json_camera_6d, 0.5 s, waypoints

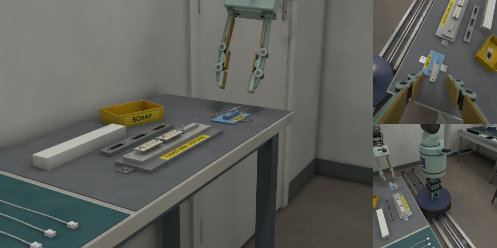R 121 -103 1119, -19 98 -3, -94 -17 29, 60. Camera 1107, -2 -96 -29
{"arm": {"position": [0.121, -0.103, 1.119], "rotation": [-0.281, -0.087, -0.956, -0.941, -0.173, 0.292], "gripper": 0.060}}

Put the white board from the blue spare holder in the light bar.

{"arm": {"position": [0.109, -0.096, 1.113], "rotation": [0.272, 0.044, -0.961, -0.961, -0.045, -0.274], "gripper": 0.069}}
